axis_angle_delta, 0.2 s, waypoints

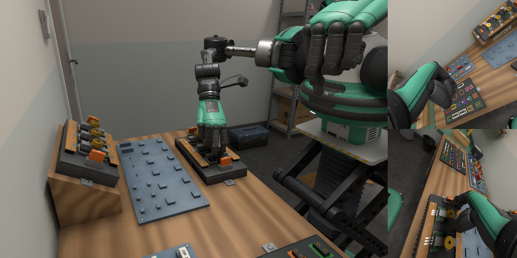R 430 -63 68, -1 -2 -100, 31 95 -2, 15, tips 7 34 122, 25 64 125, 5 63 125, -10 42 56, -22 41 51. L 432 243 305, 0 0 -100, -100 1 0, 0, tips 21 -44 81, 17 -48 125, 6 -43 74, -10 -40 66, -22 -38 60. Base. Camera 736 500 387, -36 -85 -38, -92 39 0

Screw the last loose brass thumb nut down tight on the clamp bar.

right position: -0.1 -0.1 0.0; rotation: -0.58 -0.06 -0.81 0.4; gripper: 1.6; thumb: -0.1 -0.2 0.0; index: -0.1 0.1 0.0; middle: 0.1 0.2 0.0; ring: 0.0 0.0 0.0; little: 0.1 0.0 0.0
left position: -0.1 0.0 0.0; thumb: 0.0 0.0 0.0; index: 0.0 0.0 0.0; middle: 0.0 0.0 0.0; ring: 0.0 0.0 0.0; little: 0.0 0.0 0.0
base: 0.0 0.0 0.0
